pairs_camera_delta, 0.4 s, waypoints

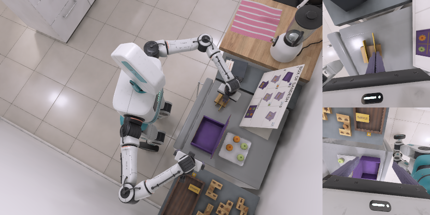R 160 274 1285, 19 10 98, -88 -42 21, 128. L 420 -48 1546, 9 29 95, 82 52 -24, 2. Base. Camera 2388, -9 -29 -95

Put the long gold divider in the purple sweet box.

L: position x=-10 y=-10 z=-51 rotation rx=-0.1 ry=+0.0 rz=-0.2 grip=-2 | base forward=+0 left=+0 turn_left=+0.0
